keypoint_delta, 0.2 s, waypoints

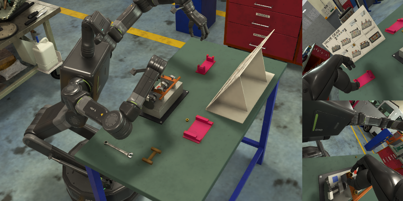R -81 1128 1364, -1 100 0, -21 0 98, 9, tips 14 30 125, 16 64 125, 6 43 74, -10 40 66, -21 39 59. L 165 1057 1663, 0 100 0, -82 0 58, 46, tips 14 -16 125, 24 -76 125, 6 -77 125, -10 -40 66, -21 -39 59. Camera 2119, -5 67 74, 100 7 0

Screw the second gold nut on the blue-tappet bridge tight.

R499501500501500507504500495t501506500i500497501m500500500r500500499l501500500 L500500500497501503504501498t500500499i500500500m500500500r500500499l500500500
